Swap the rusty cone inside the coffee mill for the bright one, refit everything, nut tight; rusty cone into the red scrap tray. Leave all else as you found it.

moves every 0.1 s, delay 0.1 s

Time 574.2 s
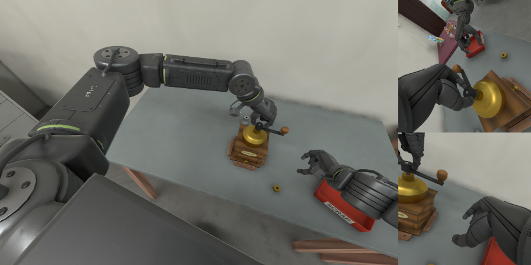C554 R585622310474592528553489584025t513514605i513565605m505537562r492534555l482533550e625567216 L552609340506598516405500532009t513475604i513444606m505463557r491467551l482467547e454558338

R512478509506519510500 L499475499t501493498i501508498m500500498
R512478509506519510500 L498477499t501492498i500509498m500500498r500499498l500499498
R511479509506519510500e501497504 L499482499t502490497i501510497m500500498
R511479508506519510500 L499488499t501490497i501512497m500499498r500499498
R511479508506519510500 Lt501489497l500499499
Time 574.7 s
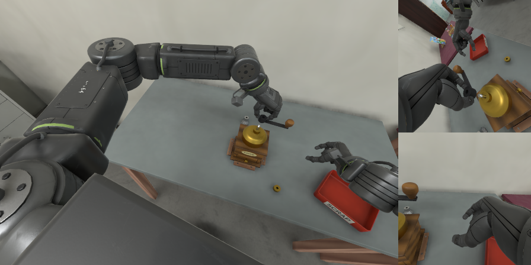C554 R590612315470584545577493563025t513514605i513565605m505537562r492534555l482533550e625566216 L552599340506598517405500532008t513474604i513444605m505463554r492465549l482465544e454554339

R510480507506518509500 L499497500m500499499
R508484506504514507500 Lr500499499
R505489504503509505500
R502494502502505503500 L499499499
hold
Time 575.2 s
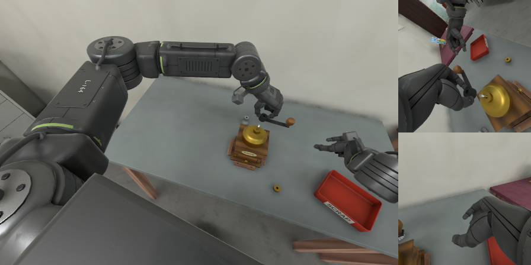C554 R595605318472577557590500544025t513514605i513565605m505537562r492534555l482533550e625565218 L552598340506598516405500532008t513474604i512445605m505462553r492464547l482465543e454553338

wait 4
R498499499 L498499499
hold
hold
hold
R492500502500498500500 L493499503500498500500
R484500506500496500500 L485499509500496500500
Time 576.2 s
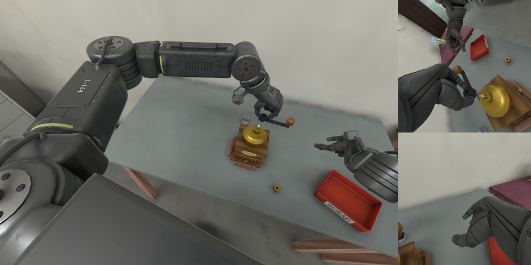C554 R594604318472576558590500543025t513514605i513565605m505537562r492534555l482533550e625566218 L552598340506598516405500532008t513474604i512445605m505462553r492464547l482465543e454553338

R469502513500492500500 L472500519500492499500
R457503519500489500500e494509533 L461500527500488498500e463498497
R447504523500487500500e491511541 L453500534500486498500e457497494
R443504524500485500500e488511544 L449500537500485498500
R444504524501485500500e485512543 L448503537500484498500
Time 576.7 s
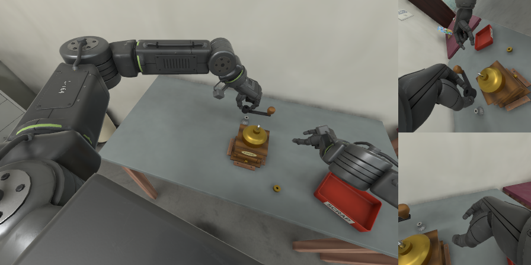C554 R578606326463577553583501556025t513514605i513565605m505537562r492534555l482533550e623569229 L537598351505598517401502517008t513474604i512445605m505462553r492464547l482465543e441552337

R448503522501486500500 L449509536500483498500
R459503517501489500500 L452518534501483499500
R472502511500492500500 L455527532501483499500
R486501505 L459536528501484499500
R495499502 L464543525500483498500
